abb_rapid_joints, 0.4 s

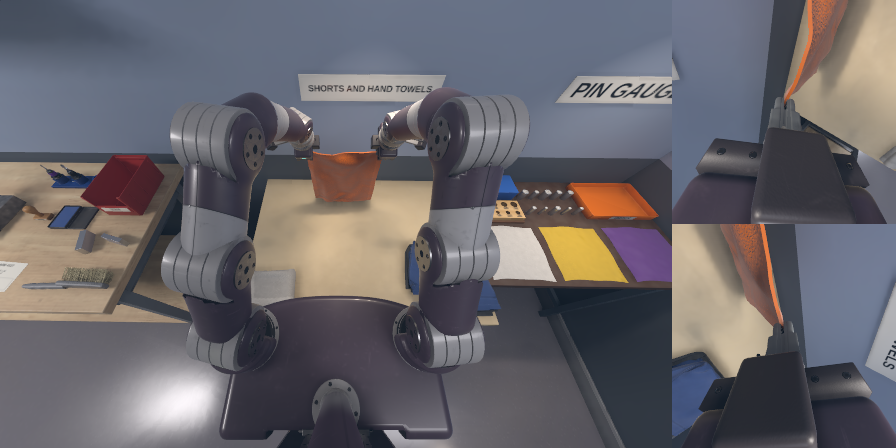R joints -5 37 -14 105 -11 16 -75, 617 -150 1180, 58 0 -82, 82 0 58, 3. L joints -13 27 9 90 -23 20 -57, 617 93 1180, 58 0 -81, -81 0 -58, 2. Torso joints 825. Base. Head 0 58. Camera 15 0 1686, 53 0 -85, 0 -100 0
T_ROB_R: MoveAbsJ [-5.2,37.3,-13.9,105.2,-10.8,16.2,-75.2], vmax, fine, tool0;
T_ROB_R: g_MoveTo 2.6;
T_ROB_L: MoveAbsJ [-12.9,27.3,8.9,90.3,-23.1,19.8,-57.4], vmax, fine, tool0;
T_ROB_L: g_MoveTo 2.5;
Set_torso [824.9];
Set_base [0.0,0.0,0.0];
Set_head [-0.1,57.9];

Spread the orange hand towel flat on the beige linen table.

T_ROB_R: MoveAbsJ [-5.6,36.0,-11.5,109.0,-5.1,25.2,-80.4], vmax, fine, tool0;
T_ROB_R: g_MoveTo 0.3;
T_ROB_L: MoveAbsJ [-13.2,26.8,9.3,95.3,-10.5,27.5,-67.9], vmax, fine, tool0;
T_ROB_L: g_MoveTo 3.9;
